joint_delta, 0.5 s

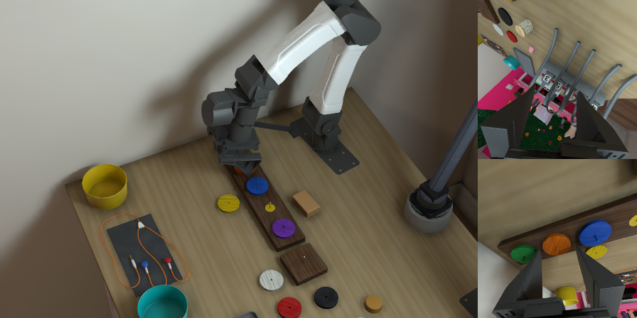R joints -8 -15 135 45 92 9, 271 -328 40, 24 -7 -97, 29 96 0, 62. L joints -32 -19 122 56 49 -24, 302 336 143, 58 -41 -71, 14 90 -41, 75. Camera 939 675 1433, -36 -55 -75, -84 55 0

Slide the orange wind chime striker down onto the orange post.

R500474348672500500499
